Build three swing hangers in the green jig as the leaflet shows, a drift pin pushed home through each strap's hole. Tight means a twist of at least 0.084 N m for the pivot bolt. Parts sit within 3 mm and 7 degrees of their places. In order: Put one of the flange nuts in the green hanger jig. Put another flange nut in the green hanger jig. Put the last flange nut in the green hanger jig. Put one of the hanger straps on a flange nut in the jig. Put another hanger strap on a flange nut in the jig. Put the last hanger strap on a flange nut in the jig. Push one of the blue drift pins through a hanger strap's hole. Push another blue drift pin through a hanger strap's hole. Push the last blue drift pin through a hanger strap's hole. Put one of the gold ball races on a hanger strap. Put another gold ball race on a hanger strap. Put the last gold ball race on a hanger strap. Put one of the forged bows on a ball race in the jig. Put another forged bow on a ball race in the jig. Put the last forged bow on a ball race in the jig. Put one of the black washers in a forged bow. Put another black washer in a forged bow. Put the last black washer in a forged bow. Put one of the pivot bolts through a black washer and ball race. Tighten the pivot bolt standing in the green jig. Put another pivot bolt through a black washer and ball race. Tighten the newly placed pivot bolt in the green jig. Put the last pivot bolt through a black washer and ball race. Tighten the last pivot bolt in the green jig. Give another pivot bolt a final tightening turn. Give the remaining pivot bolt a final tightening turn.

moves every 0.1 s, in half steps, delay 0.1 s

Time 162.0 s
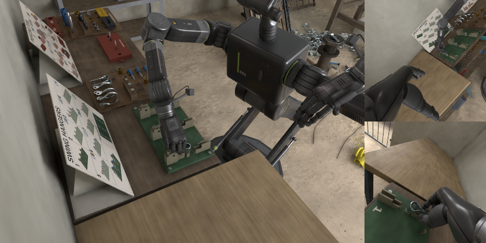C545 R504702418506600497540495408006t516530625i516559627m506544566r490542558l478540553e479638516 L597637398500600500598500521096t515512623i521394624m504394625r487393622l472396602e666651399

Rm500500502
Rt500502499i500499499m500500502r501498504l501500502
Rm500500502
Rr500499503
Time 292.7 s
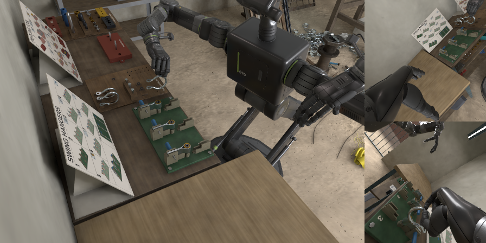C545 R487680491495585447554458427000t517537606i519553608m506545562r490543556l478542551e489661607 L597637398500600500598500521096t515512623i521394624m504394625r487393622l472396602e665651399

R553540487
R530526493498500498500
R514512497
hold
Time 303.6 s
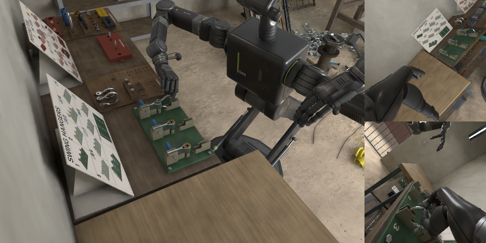C545 R494698485497583444553454429000t518538605i519554607m507545563r490542556l478541551e486663604 L597637398500600500598500521096t515512623i521394624m504394625r487393622l472396602e665652399

hold
Rt501509496i502490494
Rt500500499i500500499r500499500
Rt500499500i500501500
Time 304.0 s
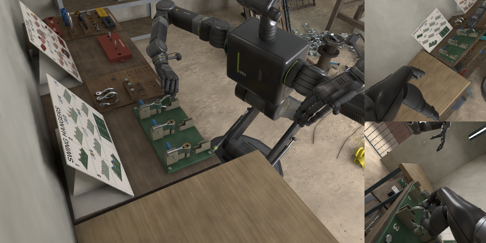C545 R494698485496583444553454429000t518537605i519554608m507545563r490542556l478541551e486663604 L597637398500600500598500521096t515512623i521394624m504394625r487393622l472396602e665652399

Rt500498500i500502500
R500500500t500498500i500502500
Rt500497500i499503500
Rt500492501i499511499m500499504r500499502l500500502
Rt500492502m500500506r500499506l500499503
Rt500495501i499507500m500500506r500499505l501498506
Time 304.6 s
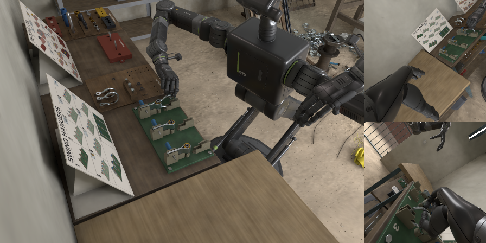C545 R494698485496583444553454429004t518532606i518559608m507544564r490541556l478541551e486663604 L597637398500600500598500521096t515512623i521394624m504394625r487393622l472396602e665652399

Rm500500506l501498505
Rm499499505r500501504l500500503
Rl500500502
Rm500500502l500500502
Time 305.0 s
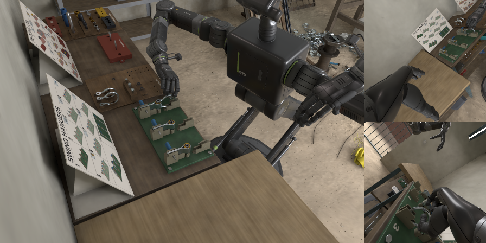C545 R494698485496583444553454429013t518528607i517566608m507544572r490540562l479539557e486663604 L597637398500600500598500521096t515512623i521394624m504394625r487393622l472396602e665652399

Rr500500502
hold
R498496500t500503500i501497500r500499501
R494480503t500504499i501497499
R486462505t500502500i500498500
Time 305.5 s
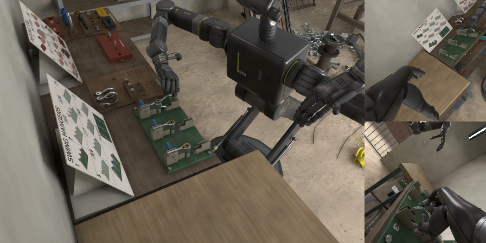C545 R494698485496583444553454429012t518528607i517566608m507544574r490541566l478539559e486663604 L597637398500600500598500521096t515512623i521394624m504394625r487393622l472396602e665652399

R457458510t500503499i500497499
R427466516t500506497i501493497m500500497r500500497l501500498
R406476522t500499500i500499500m500500501r500500501l501500500
R398482523500500502500i500502501r500500501
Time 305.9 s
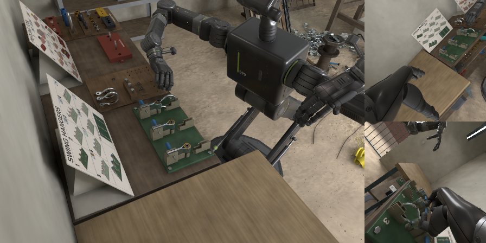C545 R486691486496583444553454429005t518533605i518561607m507544573r490540565l479539559e486662605 L598637398500600500598500521096t515512623i521394624m504394625r487393622l472396602e665652399

R394488523i499504502e487494487
R394490523l500500501e484490481
R394492523
R396494525
